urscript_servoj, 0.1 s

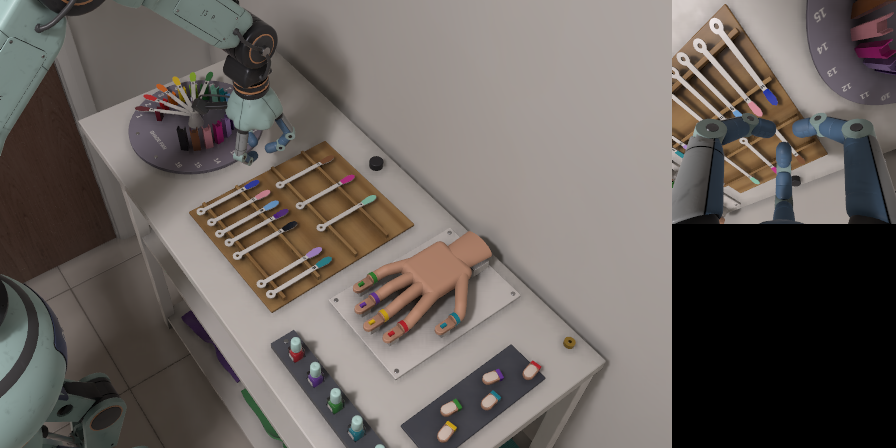R joints -10 36 97 0 39 -19, 509 93 884, 2 2 -100, 88 48 2, 21, tips 0 -19 133, 17 9 133, -16 9 133. Torso joints 281. Base. Camera 78 -766 1829, 37 52 -77, 82 -57 0
servoj([-0.1660, 0.6245, 1.6858, -0.0085, 0.6827, -0.3328])
rq_move(217)
set_thumb([0.000, -0.019, 0.133])
set_index([0.017, 0.009, 0.133])
set_middle([-0.016, 0.009, 0.133])
set_torso([0.281])
set_base([0.000, 0.000, 0.0000])

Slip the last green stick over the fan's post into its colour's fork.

servoj([-0.0483, 0.6348, 1.6760, 0.0016, 0.6845, -0.3004])
